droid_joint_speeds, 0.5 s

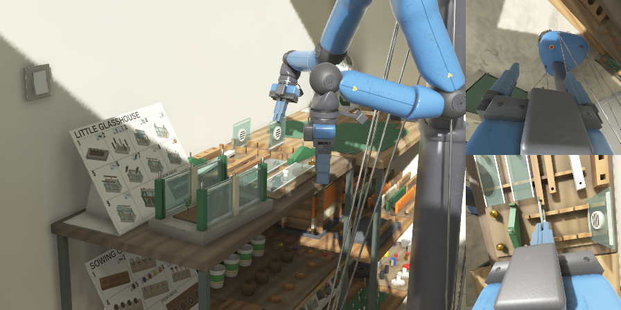R joints 68 32 51 22 -102 -133, 328 -611 141, 22 44 -87, 91 -42 2, 3. L joints 15 -35 142 0 -107 -15, 211 251 216, 0 0 -100, 0 -100 0, 94. Torso joints 837. Base. Camera 301 1917 734, 7 -96 -28, -100 -7 1

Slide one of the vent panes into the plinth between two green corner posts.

[0.00, -0.02, 0.08, 0.01, -0.05, 0.02, 1.00, 0.00, 0.00, 0.00, 0.00, 0.00, 0.00, 0.00, 0.000, 0.000, 0.000, 0.000]
